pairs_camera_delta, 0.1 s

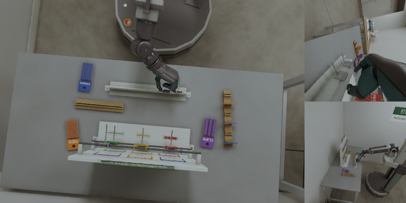R 63 -52 1246, -5 73 68, 100 8 -1, 21, tips 15 20 122, 15 76 123, 7 36 86, -9 31 78, -18 32 70. Base. Camera 2066, 0 -10 -99

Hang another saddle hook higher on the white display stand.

position x=+0 y=+1 z=+7 grip=-1 index index_x=+0 index_y=+0 index_z=+0 middle middle_x=+0 middle_y=+0 middle_z=+0 ring ring_x=+0 ring_y=+0 ring_z=-1 little little_x=+1 little_y=+0 little_z=+0 | base forward=+0 left=+0 turn_left=+0.0
